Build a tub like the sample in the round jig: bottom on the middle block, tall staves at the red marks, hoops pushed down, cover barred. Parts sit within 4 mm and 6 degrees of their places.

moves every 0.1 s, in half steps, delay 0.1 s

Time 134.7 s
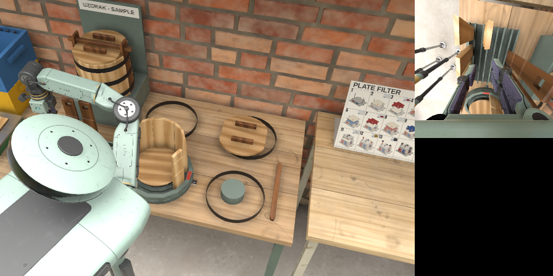C549 R354798519500600499513501599032e442755492

R432504519503516500500
R465502511503510500500
R487500506
hold
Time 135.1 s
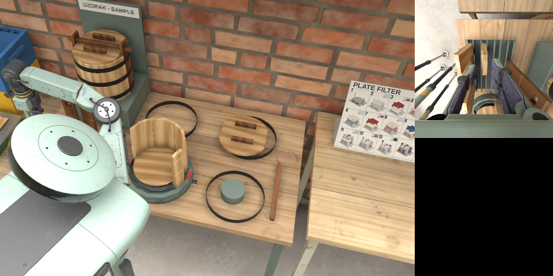C549 R342798521501600499524500597032e425756491

hold
hold
hold
R501520502500500503500
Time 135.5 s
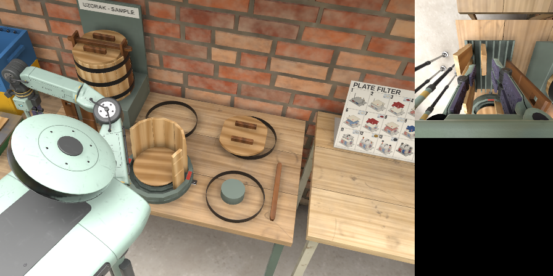C549 R342798522500600500523500597032e425756491

R503544503
R501572504
R500586503
R499590498
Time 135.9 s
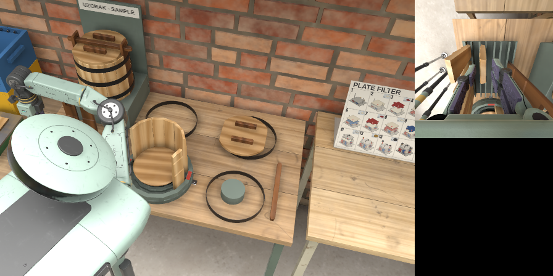C549 R342809522499600500524500597032e427759493

R502584499
R500566500
R500542500
R500520500
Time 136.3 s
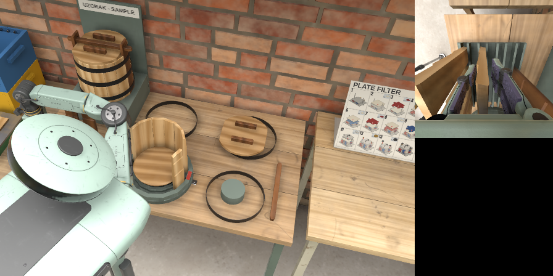C549 R342824522499600500524501597032e429767496

hold
R500500500
R500500500500500500467
hold
hold
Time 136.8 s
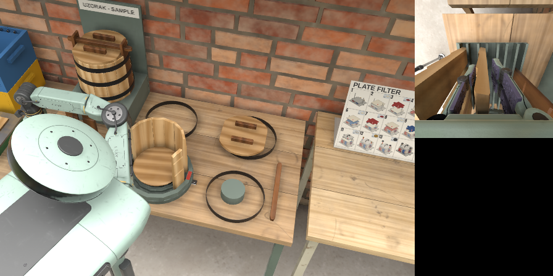C549 R342826522499600500524500597032e430768497

hold
hold
hold
hold
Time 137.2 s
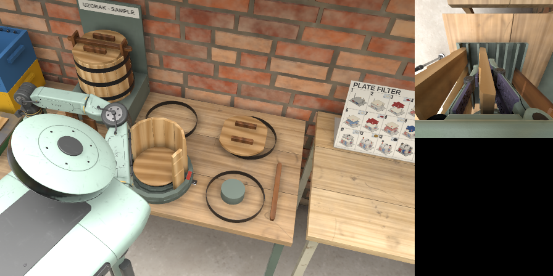C549 R342826522499600500524500597014e430768497

hold
R500492500
R500476500
R500456500
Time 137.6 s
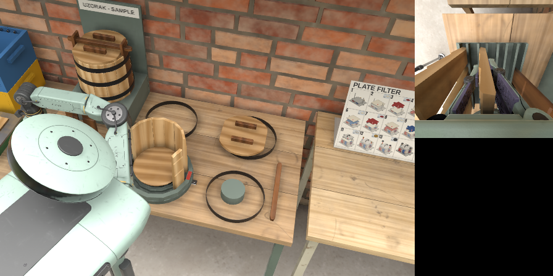C549 R342825522499600500524500597014e430768497

R500442500
R500440500
R499452498
R500466500
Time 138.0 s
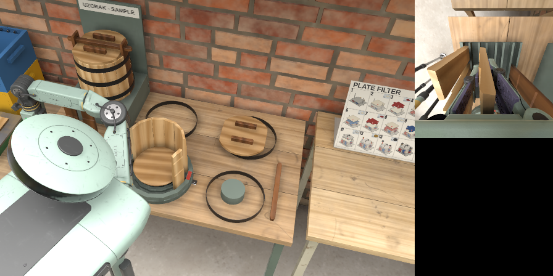C549 R342815522499600500523501597014e429763495

hold
R500496500
hold
hold
R525498492500496500500
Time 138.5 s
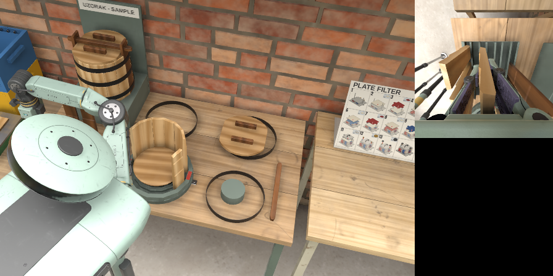C549 R342811522499600500524500597014e428761494

R552496484500492500500
R581492475500488500500
R597492469500484500500
R605494466499482498500e611506494
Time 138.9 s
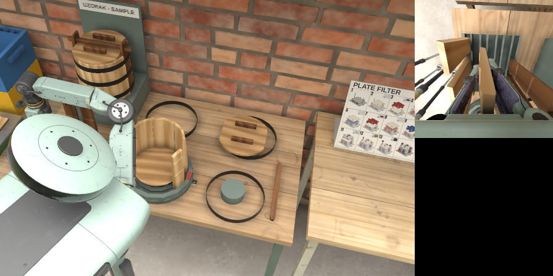C549 R351810519499600500519500598014e438760494

R609494464499482498500e607524495
R610492466499482498500e606524488
R609492467499482498500
R609492464497482500500
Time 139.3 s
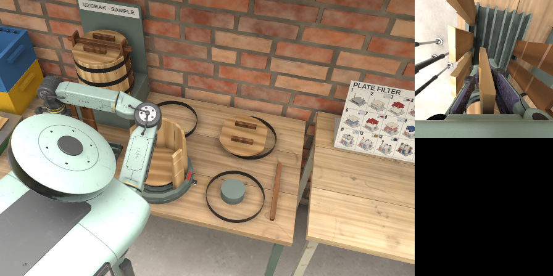C549 R373809512499600501506499600014e461762492

R609494464496482498500
R610494466497482497500e598500448
R609492464499482498500e597502441
R609492464499482498500
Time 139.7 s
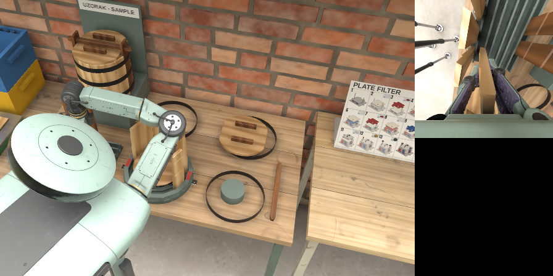C549 R395807505499600500494500600014e482764484

R609494464499482498500
R610496466499482498500e588518425
R610496466499482498500e585512414
R610496466499482498500e580498397
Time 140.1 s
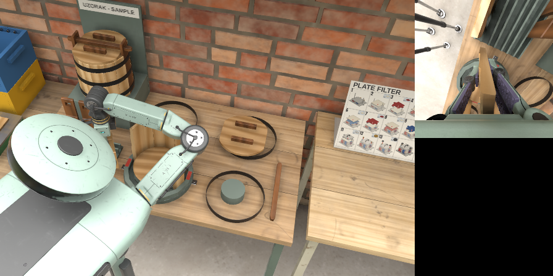C549 R417806498499600501481499598014e501767470

R608498466500482500500e573488382
R609500464500482500500e568498376
R610498466500482500500e556502375
R610500466500482500500e547506373
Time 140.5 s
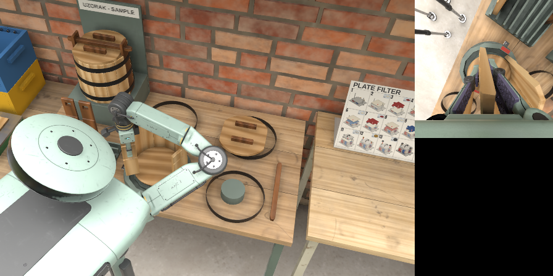C549 R439806490499600501469498595014e516767447

R608500466502484499500e533500372
R596502468502488499500e522502384
R586502471499492498500e510490394
R566504478499496498500e504496425
